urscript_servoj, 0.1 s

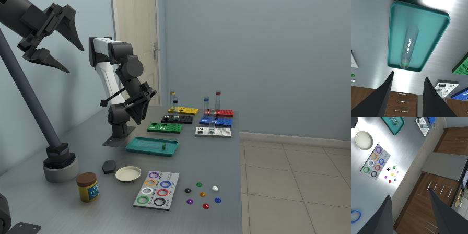R joints 51 -25 72 85 93 82, 175 -99 384, 50 55 -67, 32 61 73, 55. L joints 44 -39 131 68 110 41, 190 218 119, 46 3 -89, 0 100 3, 45. Camera 509 -555 453, -22 90 -37, 97 23 -1
servoj([0.8971, -0.4292, 1.2629, 1.4771, 1.6176, 1.4389]) # right
rq_move(67) # right
servoj([0.7710, -0.6812, 2.2930, 1.1916, 1.9226, 0.7071]) # left
rq_move(102) # left

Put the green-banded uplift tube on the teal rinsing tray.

halt
